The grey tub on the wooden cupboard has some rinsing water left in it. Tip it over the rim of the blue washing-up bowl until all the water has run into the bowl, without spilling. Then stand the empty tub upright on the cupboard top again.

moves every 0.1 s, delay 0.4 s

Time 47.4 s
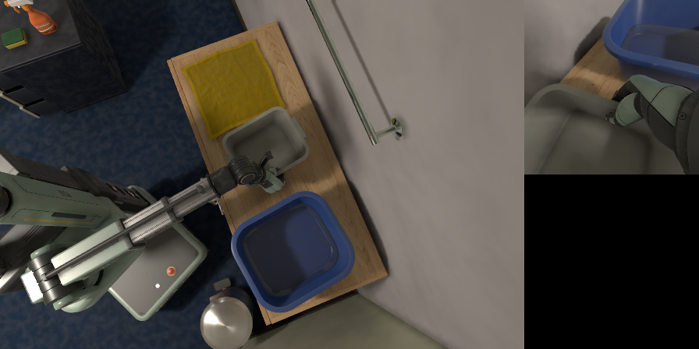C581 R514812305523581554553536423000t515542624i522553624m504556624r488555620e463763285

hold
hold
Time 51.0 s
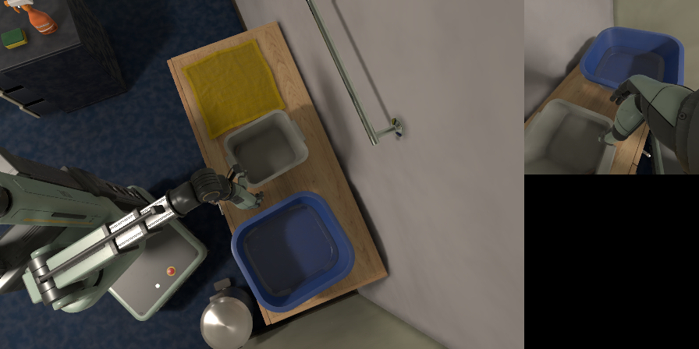C581 R492780289523581554553536423070t514504624i521589626m504589625r487590622e441738270

hold
hold
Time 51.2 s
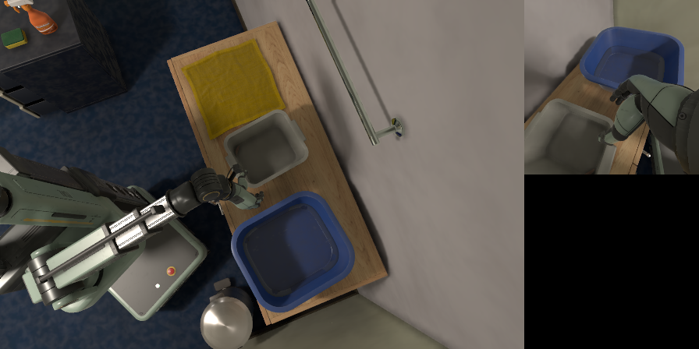C581 R492780289523581554553536423070t514504624i521589626m504589625r487590622e441738270

hold
hold
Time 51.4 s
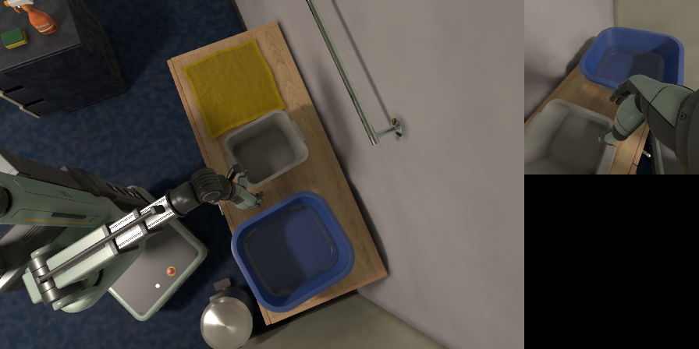C581 R492780289523581554553536423070t514504624i521589626m504589625r487590622e441738270

hold
hold
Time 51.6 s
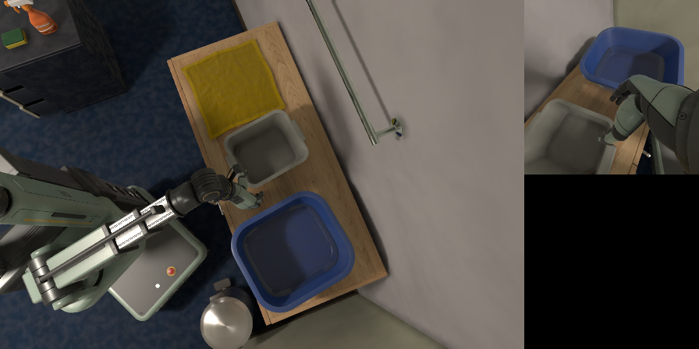C581 R492780289523581554553536423070t514504624i521589626m504589625r487590622e441738270

hold
hold
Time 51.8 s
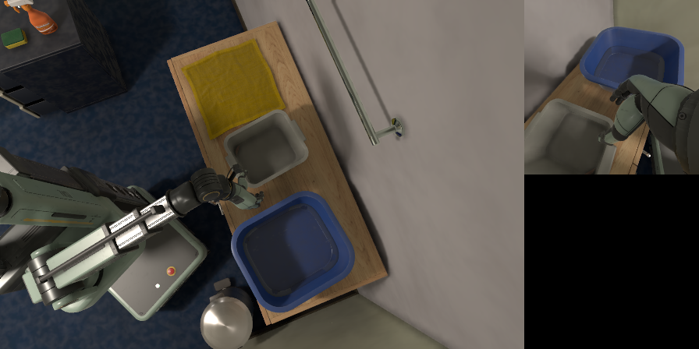C581 R492780289523581554553536423070t514504624i521589626m504589625r487590622e441738270

hold
hold
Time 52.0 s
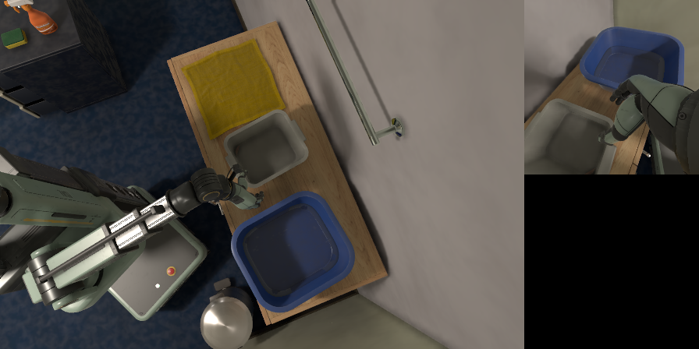C581 R492780289523581554553536423070t514504624i521589626m504589625r487590622e441738270

hold
hold
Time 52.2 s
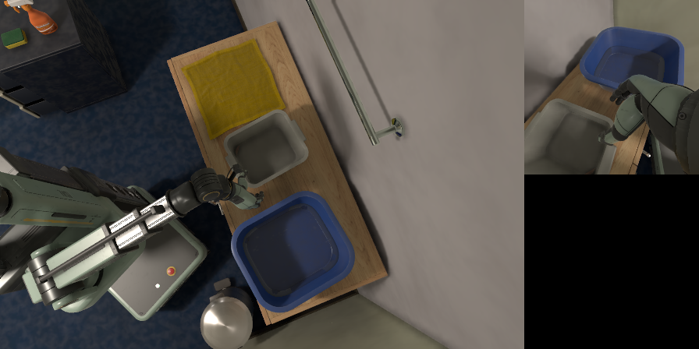C581 R492780289523581554553536423070t514504624i521589626m504589625r487590622e441738270

done
